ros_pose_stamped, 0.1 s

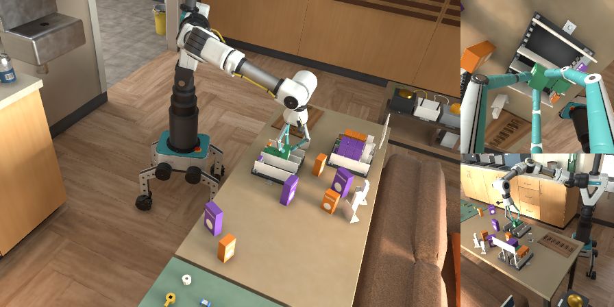R 502 -608 910, 1 15 -99, -95 32 4, 27, tips 0 -16 197, 19 10 199, -20 10 199. Base. Camera 309 -1765 1781, -1 78 -63, 99 8 8
pose: {position: {x: 0.5024, y: -0.6077, z: 0.9097}, orientation: {x: -0.578, y: 0.812, z: 0.057, w: 0.050}}
gripper: {position: 0.0268}
thumb: {thumb_x: 0.0000, thumb_y: -0.0158, thumb_z: 0.1974}
index: {index_x: 0.0194, index_y: 0.0097, index_z: 0.1986}
middle: {middle_x: -0.0196, middle_y: 0.0097, middle_z: 0.1987}
base: {forward: 0.0000, left: 0.0000, turn_left: 0.000}

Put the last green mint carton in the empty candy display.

pose: {position: {x: 0.5044, y: -0.5990, z: 0.8937}, orientation: {x: -0.579, y: 0.815, z: 0.023, w: 0.003}}
gripper: {position: 0.0117}
thumb: {thumb_x: 0.0000, thumb_y: -0.0131, thumb_z: 0.1964}
index: {index_x: 0.0004, index_y: 0.0063, index_z: 0.1926}
middle: {middle_x: 0.0003, middle_y: 0.0057, middle_z: 0.1927}
